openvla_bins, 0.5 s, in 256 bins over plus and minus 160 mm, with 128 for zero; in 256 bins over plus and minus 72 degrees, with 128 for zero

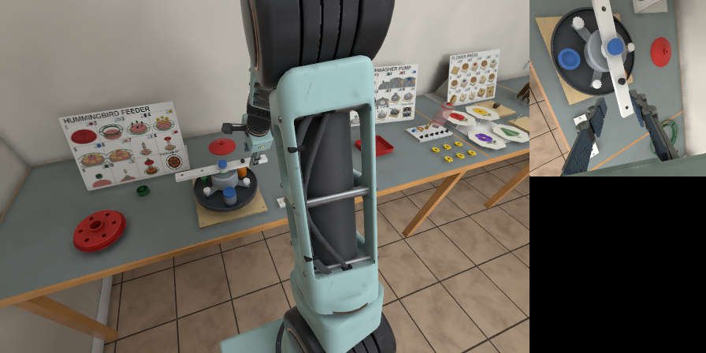R -47 -74 778, -16 33 93, -31 -91 27, 46. Base. Camera 727, 0 -70 -71

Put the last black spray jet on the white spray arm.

208 155 146 101 127 109 65 128 128 128
